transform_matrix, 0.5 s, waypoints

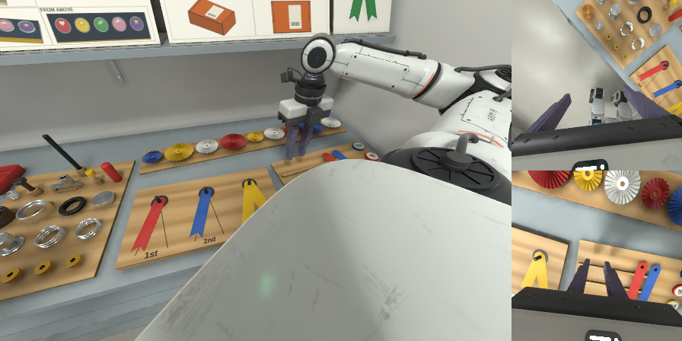R 275 -459 74, 0 1 -100, -47 -88 -1, 34. L 381 198 248, 0 -1 -100, 30 -95 0, 128. Base. Head -52 46. Camera 120 -63 415, 43 -55 -72, -78 -62 0
right matrix: 0.884 -0.467 0.004 0.275 -0.467 -0.884 0.006 -0.459 0.001 -0.008 -1.000 0.074; gripper: 0.034
left matrix: 0.953 0.303 -0.003 0.381 0.303 -0.953 -0.005 0.198 -0.004 0.004 -1.000 0.248; gripper: 0.128
base: 0.000 0.000 0.000
head: -0.902 0.801

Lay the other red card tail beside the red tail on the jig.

right matrix: 0.861 -0.509 0.006 0.231 -0.509 -0.861 -0.001 -0.582 0.006 -0.002 -1.000 0.057
left matrix: 0.953 0.303 -0.003 0.382 0.303 -0.953 -0.004 0.198 -0.004 0.003 -1.000 0.247
head: -0.901 0.800
